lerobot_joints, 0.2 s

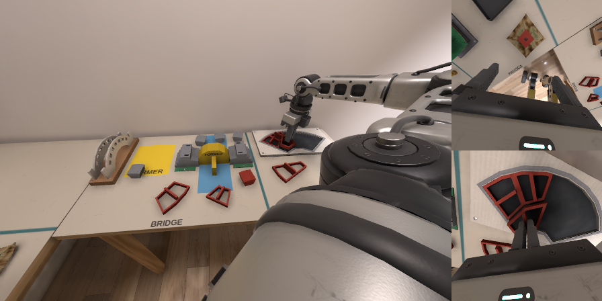R joints 71 108 -85 95 -85 76 -5, 249 -595 50, 0 0 -100, -14 -99 0, 5. L joints 120 45 -107 83 110 -98 36, 486 267 243, 0 0 -100, 0 -100 0, 110. Torso joints 305. Base. Head -46 42. Camera 98 -61 425, 51 -54 -67, -73 -69 0
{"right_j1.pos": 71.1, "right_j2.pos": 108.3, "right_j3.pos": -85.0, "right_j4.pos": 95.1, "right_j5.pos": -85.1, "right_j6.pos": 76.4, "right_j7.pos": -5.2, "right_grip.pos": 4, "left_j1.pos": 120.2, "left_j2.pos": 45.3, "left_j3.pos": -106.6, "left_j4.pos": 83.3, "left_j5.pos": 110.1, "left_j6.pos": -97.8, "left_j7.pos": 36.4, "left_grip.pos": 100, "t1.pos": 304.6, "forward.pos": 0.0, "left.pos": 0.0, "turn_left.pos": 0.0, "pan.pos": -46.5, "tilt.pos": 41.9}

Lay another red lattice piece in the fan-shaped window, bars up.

{"right_j1.pos": 70.7, "right_j2.pos": 108.0, "right_j3.pos": -85.9, "right_j4.pos": 94.9, "right_j5.pos": -85.1, "right_j6.pos": 75.1, "right_j7.pos": -5.3, "right_grip.pos": 0, "left_j1.pos": 120.2, "left_j2.pos": 45.3, "left_j3.pos": -106.6, "left_j4.pos": 83.3, "left_j5.pos": 110.1, "left_j6.pos": -97.8, "left_j7.pos": 36.4, "left_grip.pos": 100, "t1.pos": 304.6, "forward.pos": -0.2, "left.pos": 0.0, "turn_left.pos": 0.0, "pan.pos": -46.4, "tilt.pos": 41.9}
